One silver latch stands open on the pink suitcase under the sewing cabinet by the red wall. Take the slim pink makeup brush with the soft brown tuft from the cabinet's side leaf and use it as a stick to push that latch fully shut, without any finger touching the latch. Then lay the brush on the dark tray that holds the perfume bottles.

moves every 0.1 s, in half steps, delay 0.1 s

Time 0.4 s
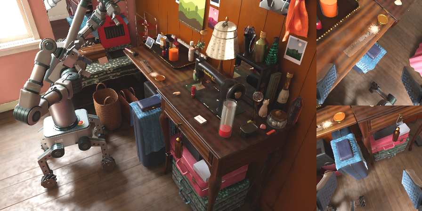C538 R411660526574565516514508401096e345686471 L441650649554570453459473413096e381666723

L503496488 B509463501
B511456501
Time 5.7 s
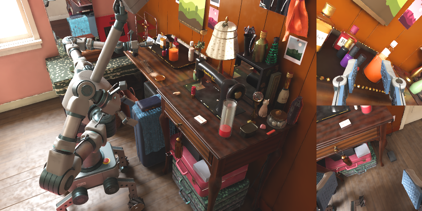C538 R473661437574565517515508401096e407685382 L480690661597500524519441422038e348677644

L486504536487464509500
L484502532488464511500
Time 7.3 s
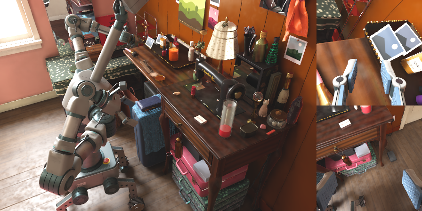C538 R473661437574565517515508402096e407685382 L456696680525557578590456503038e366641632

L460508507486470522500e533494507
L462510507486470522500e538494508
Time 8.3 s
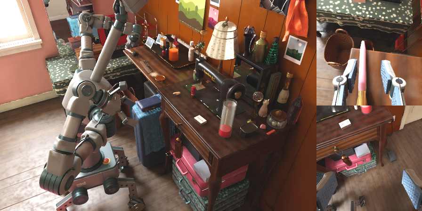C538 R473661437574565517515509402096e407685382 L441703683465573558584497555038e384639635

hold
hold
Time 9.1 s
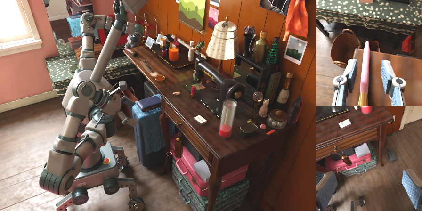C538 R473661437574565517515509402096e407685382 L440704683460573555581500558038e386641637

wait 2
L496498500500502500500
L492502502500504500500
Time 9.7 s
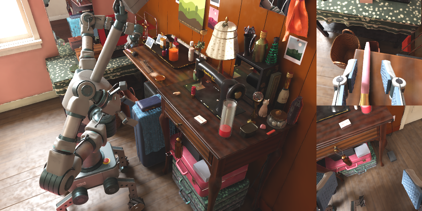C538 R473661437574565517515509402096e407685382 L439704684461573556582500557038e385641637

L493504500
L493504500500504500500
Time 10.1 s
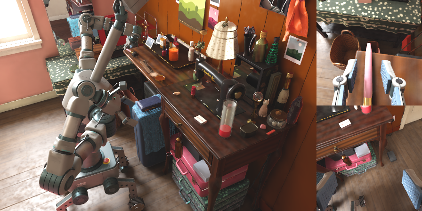C538 R473661437574565517515509402096e407685382 L438706684462573557583500555038e383642638

L494506498
L496506500502502501500
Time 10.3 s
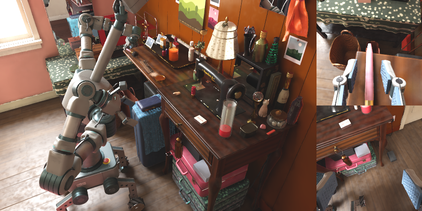C538 R473661437574565517515509402096e407685382 L437707684463573557584500554038e382642638

L497508501
L498508499500500500500
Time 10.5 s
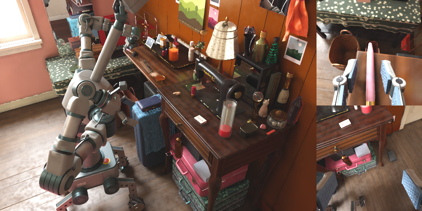C538 R473661437574565517515509402096e407685382 L437708684463573558584500554038e382643638

L498508499
L498508499
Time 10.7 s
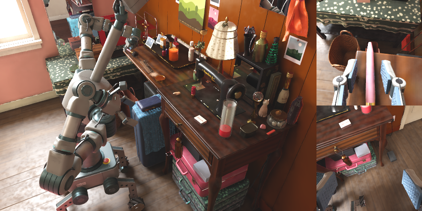C538 R473661437574565517515509402096e407685382 L437709684463573558584500554038e382643639

L498508499
L498496499
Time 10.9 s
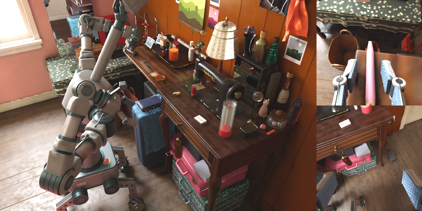C538 R473661437574565517515509402096e407685382 L437710684463573558584500554038e382643639

hold
hold
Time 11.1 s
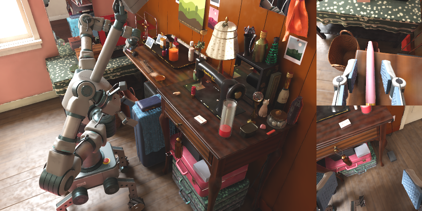C538 R473661437574565517515509402096e407685382 L437710684463573558584500554038e382643639

hold
hold
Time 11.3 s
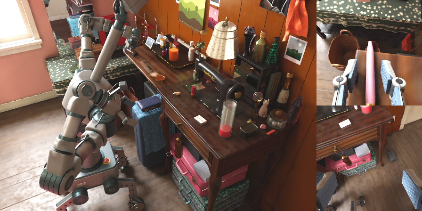C538 R473661437574565517515509402096e407685382 L437710684463573558584500554038e382643639

hold
L499496497
L499494497500500500462
hold
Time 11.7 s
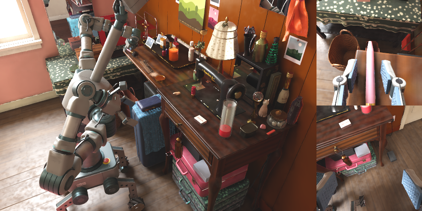C538 R473661437574565517515509402096e407685382 L437710684463573558584500554038e382643639

hold
hold
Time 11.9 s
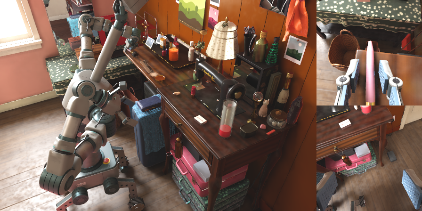C538 R473661437574565517515509402096e407685382 L437709684463573558584500554015e382643639

hold
hold
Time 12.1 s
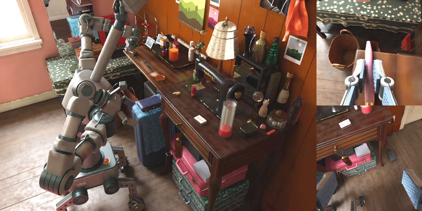C538 R473661437574565517515509402096e407685382 L437709684463573558584500554012e382643639

hold
hold
L493474496
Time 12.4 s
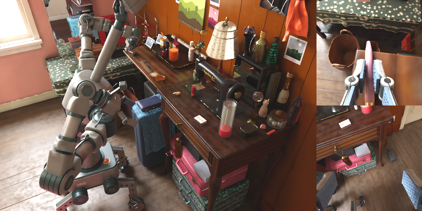C538 R473661437574565517515509402096e407685382 L437709684463573558584500554012e382643639

L484454492
L461456480494506501500
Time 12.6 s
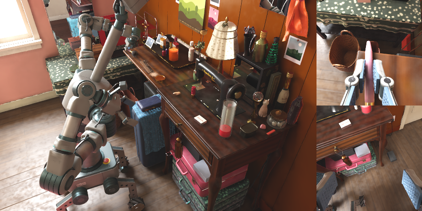C538 R473661438574565517515508401096e407685382 L436706684463573558584500554012e381643638

L439480468491512504500
L428520464488514504500
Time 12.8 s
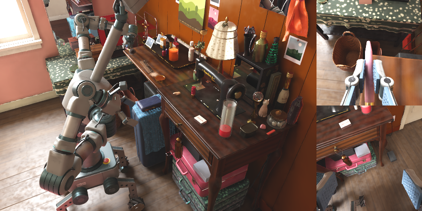C538 R473661437574565517515509402096e407685382 L430703680466575557587502550012e371643636

R502500501 L427556463487514506500
R518510505503500507500 L435580468486516507500
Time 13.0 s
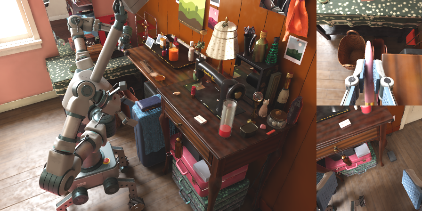C538 R473661437574565517515509402096e407685382 L422708676468577555589506544012e363646635

R536520507507500514500 L448592474486516507500e463526502
R552532512513502520500 L461600480487516506500
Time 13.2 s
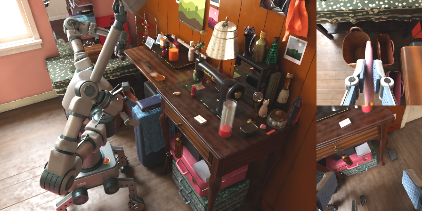C538 R477663438571568519515512402096e409684382 L416719674469579553592510538012e358649635

R561540515514502523500 L470602483488516504500
R562544514514500523500 L479604489486516503500
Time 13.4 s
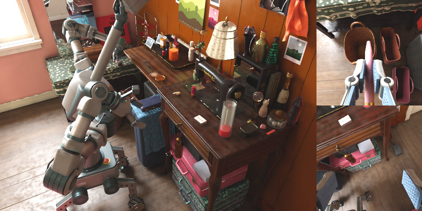C538 R484668440565573522513518402096e413682381 L413730672470580552594514532012e357652637

R561548515515500521500 L485606490486518503500
R559552516515502521500 L490606489488518504500
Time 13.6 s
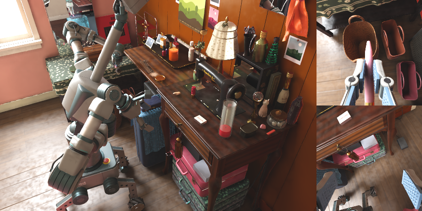C538 R489671441560576525512523403096e416681381 L412739672472582550595516527012e357653638

R555556514515502521500 L494606487489520502500
R552558515514502519500 L499604483490522501500
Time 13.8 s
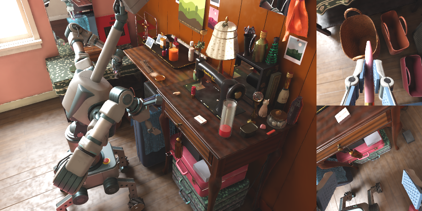C538 R495678443553580529509529405096e420681380 L411751670474584548596519520012e358658641

R548560514515502517500 L502602475491524499500
R545564515514504516500 L506602468491526499500
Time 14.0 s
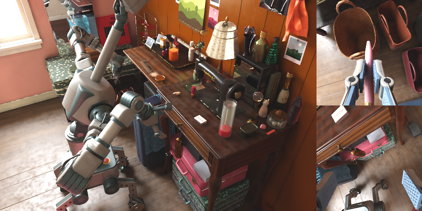C538 R501684445548581533506535406096e424681380 L411762669477585547597520511012e361663645

R541566514515504514500 L509600463491528499500
R538568515515502514500 L513598458494530498500
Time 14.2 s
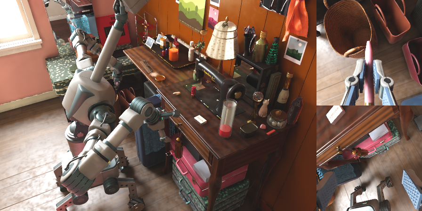C538 R506692446543582537502540408096e427681379 L412774665482587546598520501012e362670649

R535570513514502511500 L515594450495532497500
R530572512514504511500e523508498 L515588443493534496500
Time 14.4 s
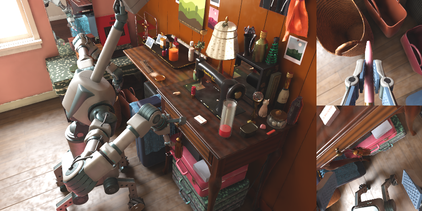C538 R511701449538582542499546411096e430681379 L414788659489588546597519486012e364684653

R526574512514506511500e523510498 L512584437493534496500
R523574512515506510500 L509580430495536492500
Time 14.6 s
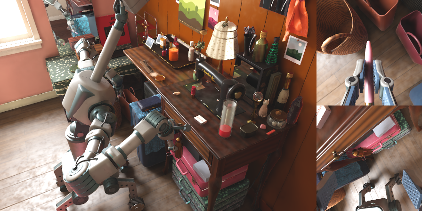C538 R514709450535582546495551414096e432682379 L415797652496589544595518473012e365694654

R520576513513504509500 L508576424495536490500
R516576512515504507500 L505566418495536490500
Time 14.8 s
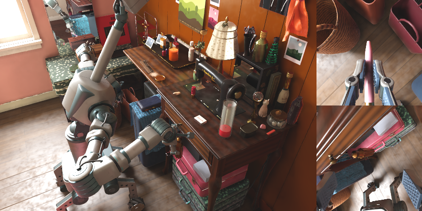C538 R516716451533581549493554416096e433683379 L416804646503590543592515463012e364698654

R513578513515506507500 L502560416496536491500
R509578513515508507500 L499552412498536489500
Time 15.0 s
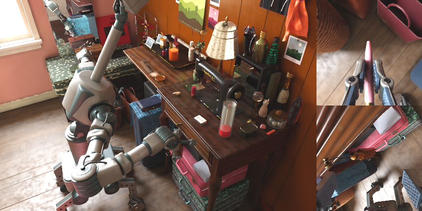C538 R518725453531579553490558419096e435683379 L416811637512591541586511451012e364707653

R503578514515508507500e520512499 L498544406499536487500
R499578513514508504500 L497536401499536487500
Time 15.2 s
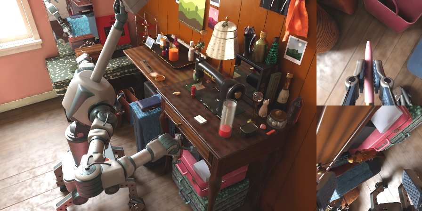C538 R519736455530576557485563424096e437684379 L416818625523590537577506437012e361719650

R496578514514508504500 L495528397499536487500
R492576516514508504500 L499520395500536486500e488562471
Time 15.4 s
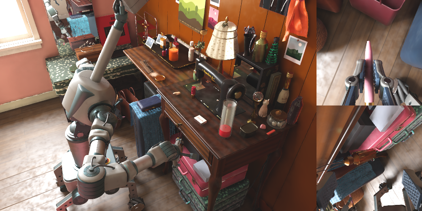C538 R519742456531574560483566427096e438684379 L416821617529589535571504430012e360723648

R489576517512508503500 L503512391500536486500
R485576516512510503500 L511504391500534486500
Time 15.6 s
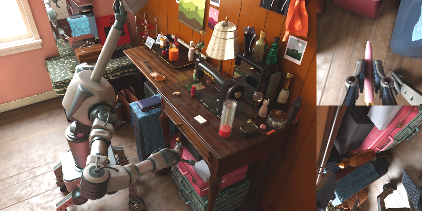C538 R518753458531571563479570432096e442686379 L416823602541587529558500419012e358733643

R482576517512510503500 L517498392501534487500
R479574518512512500500 L527490394501532487500
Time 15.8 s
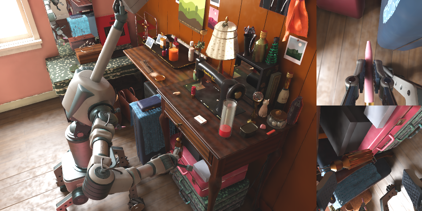C538 R517760460532569565476573435096e443686379 L417823593546585525550498414012e357737641

R479574518512512500500 L535486394500532488500
R476574518511512502500 L540482397500532488500
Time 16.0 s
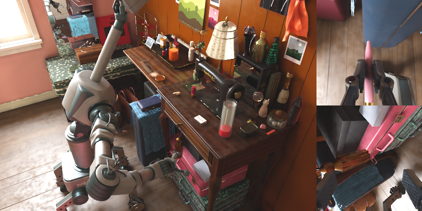C538 R515768462535566567474575440096e447688379 L421822581553583520540497408012e356744636

R475572517509512501500 L545478400501530487500
R474572519509512501500 L550472404501530487500
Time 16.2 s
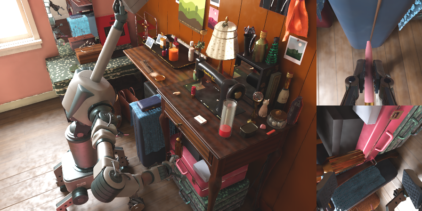C538 R513777464538563568470578444096e450691380 L425821570558580514528496404012e357750631

R476572518509514501500 L552470407500528488500e536556459
R475574520506516502500 L559470412500526488500
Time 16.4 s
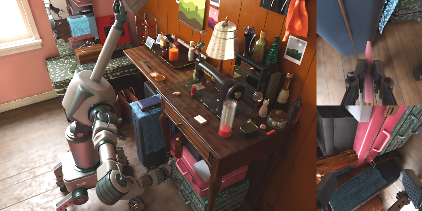C538 R510786467542560568467580450096e455699381 L432817557564577506515496401012e361760623

R472574522506516502500 L566470416501522487500
R471574527504516500500 L578478422502508482500
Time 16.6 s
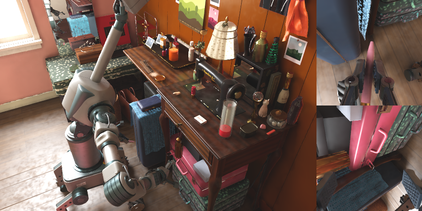C538 R507795470546558567464581454096e464703384 L440814548568573501505496400013e366766618

R475570532504518500500e576562544 L581488429502498478500
R481568538503520502500 L588496437503494476500
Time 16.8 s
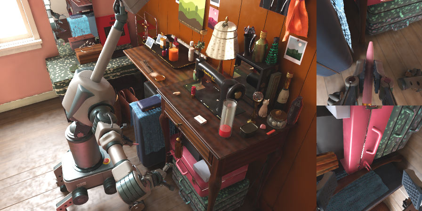C538 R505802473550557566462582458096e473709388 L449813540574568502506497400012e371772609

R484570544503522502500 L590500441505494474500
R495562552503522499500 L596508450504492472500
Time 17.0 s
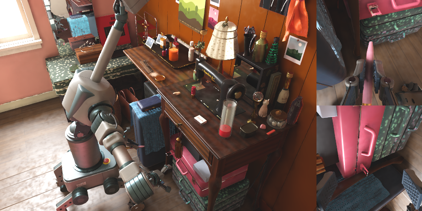C538 R503808477553556564458582462096e476713391 L456813535578563505508498400012e373775605

R500556555502522501500 L597516460505492470500e565526435
R508552558502522501500 L598524470505492466500e570520443
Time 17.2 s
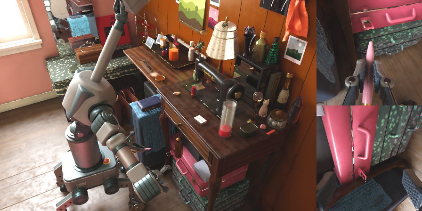C538 R503815482558555560455583466096e482722397 L467814530584554508510499401012e379779596

R514548559503522499500 L595528478505494466500
R518540554502518501500 L578526486505494474500
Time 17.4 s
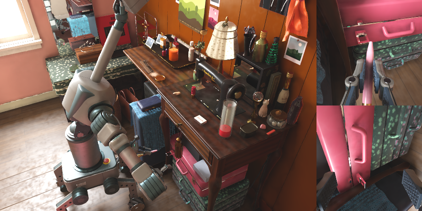C538 R504821488562555556453583471096e486731405 L477817526590542512513500401012e387781589

R517528544502514501500 L554518494502496482500
R508512524502508501500 L526510500500498488500
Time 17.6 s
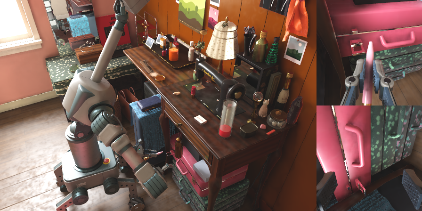C538 R507826495566554552451583476096e489740414 L486820525593532515516500401012e395783582

R500502507500504500500
L499498502500500500500
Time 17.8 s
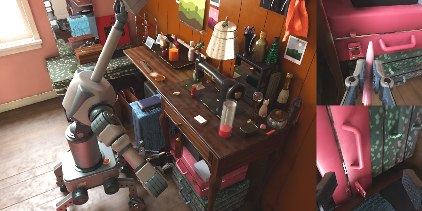C538 R507827496567554551450583477096e489741415 L487821525594530515516500401012e396783582

hold
hold
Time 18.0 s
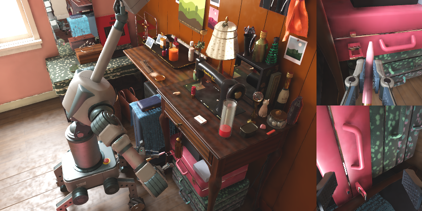C538 R507827496567554550450583477096e489741415 L487821525594531515516500401012e395783582

hold
L499498502
R500494500 L500500504
hold
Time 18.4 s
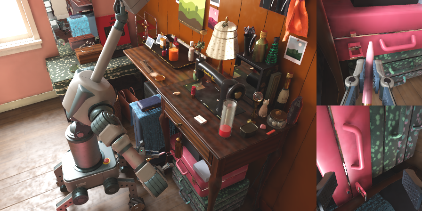C538 R507827496567554550450583477096e489741415 L487821525594531515516500401012e395783582

hold
hold
R507498514500500500460 L497518505501500503500
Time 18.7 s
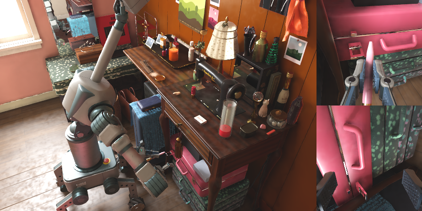C538 R508827496567554550450583477096e489741415 L487821525594531515516500401012e395783582

R515502529500500500460 L493540507498500506500
R521504537500502500460e518512535 L490564512499502509500e512498503
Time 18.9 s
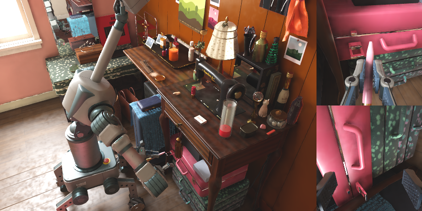C538 R509827498567554551450583477096e490742417 L487824526593532515516500401012e395783582

R523506538e520512539 L493574515498502511500e526496507
R526508538 L508556517498502511500e522498502
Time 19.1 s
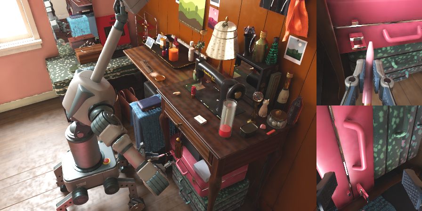C538 R510828501567554550450583477096e491743419 L486830527593534515516500401012e396783582

R525510535 L523528517498500511500
R520510527500500500460 L528502516498498506500
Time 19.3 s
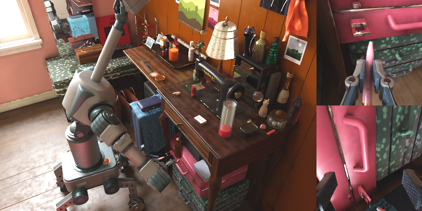C538 R514829506568554550450583477089e493745425 L488838529591539514515500401012e399782582

R520510520500500500460 L526488512498498503500
R520512517500500500469 L514478504500498504500
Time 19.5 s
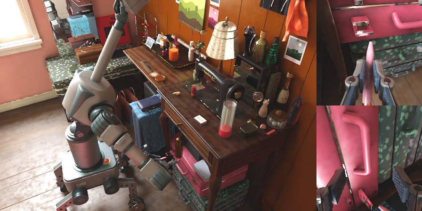C538 R516831508568554550450583477063e493745426 L490838530590540514516500401012e400782583

R518512516 L502472501500498504500
R516512515 L498470499498498506500
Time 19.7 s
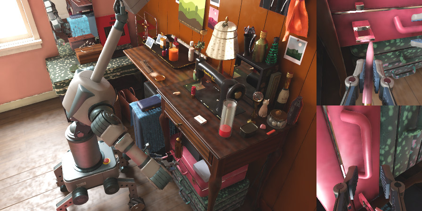C538 R519833511568554550450584477032e494747429 L492835531589542515516500401012e400782583

R517510514 L500472500497496508500
R511504509 L502474501499496509500
